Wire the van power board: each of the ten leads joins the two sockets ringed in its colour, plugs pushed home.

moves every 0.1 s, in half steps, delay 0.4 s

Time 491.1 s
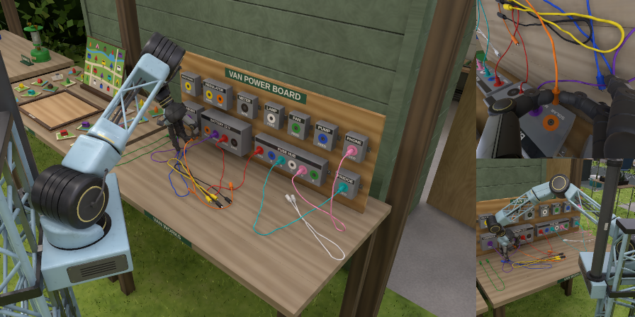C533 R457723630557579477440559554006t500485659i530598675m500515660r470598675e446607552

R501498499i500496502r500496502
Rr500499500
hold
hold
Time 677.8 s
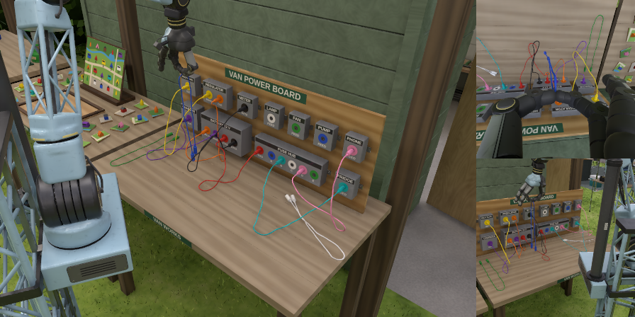C533 R456634597504599516431491571000t500490659i530595676m500507662r470594677e395541489

R586468419501524501500e505494476
R591492425501524501500i500501500e510496488
R588510439500522500500e514500506
R578530461499518501500t500522482i500500501m500465469
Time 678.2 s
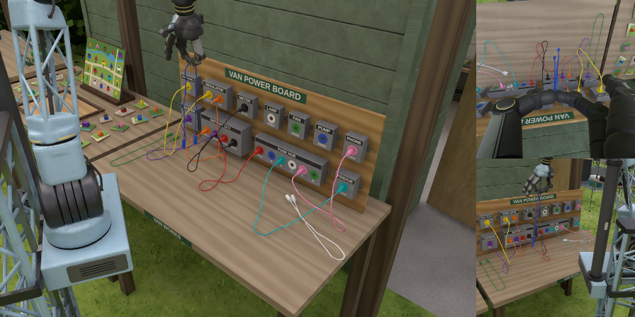C533 R465621586504599517436490576000t500489659i530594676m500507662r470594677e395539482

R569540481500518500500t500520485m500467473r500499500
R561552499499518499500t500518486i500498501m500470476e491526579
R552560509501516499500t500515489m500474481r500497501e480538602
R543566509501516499500t500517488i500500499m500473479r500499500e481540595
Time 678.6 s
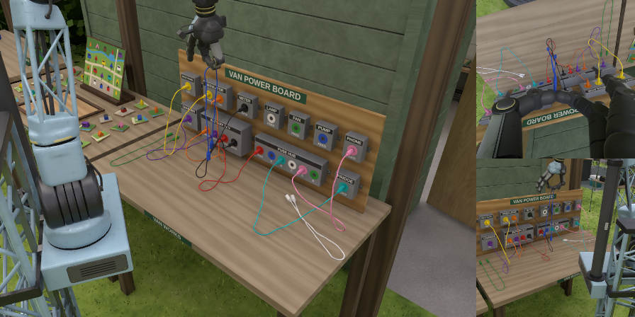C533 R484620571506598517450488586000t500489659i530595676m500507662r470594677e397538479

R537568496501516499500t500515490i500499500m500476483e494530565
R530570473501516499500t500517488i500500499m500473479r500501500e503516533
R523572457501518499500t500519486i500501500m500470476r500502500e504508513
R514578441501520499500t500521484m500467472
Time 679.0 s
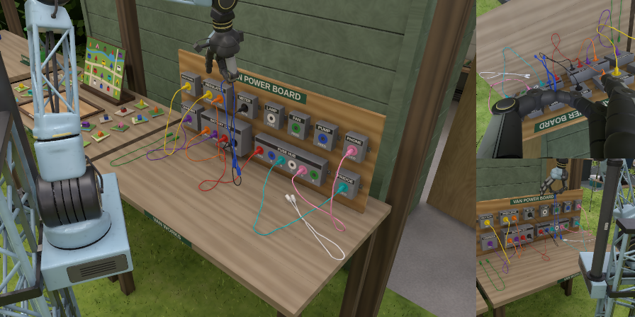C533 R496632571507598516460488591000t500489659i530593677m500507662r470592677e396543495

R508584425501522499500t500523482m500464469
R505590414503524500500t500524481m500463467r500501499
R504596407501524501500
R504598404500520500500e519496497
